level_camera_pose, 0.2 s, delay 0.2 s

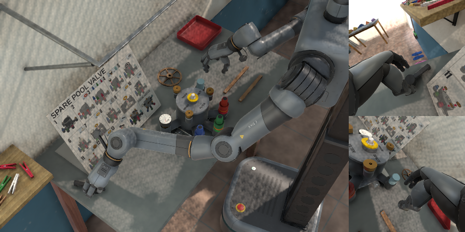R 172 1281 1180, 1 100 -1, -98 1 20, 50, tips 17 13 123, 27 80 125, 6 80 124, -13 40 66. L -274 1358 706, -23 96 13, 46 -1 89, 55, tips 16 -11 123, 27 -83 125, 6 -83 125, -13 -40 66. Camera 1407, 0 80 59, 100 0 0
R543820545501600499402501520050t500500500i500500500m500500500r500500500 L432840426477596513546499589055t500500500i500500500m500500500r500500500

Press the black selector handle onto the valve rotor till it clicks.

R543821545500600499402501521051t500499500i500501500 L431840426476596513545500589055
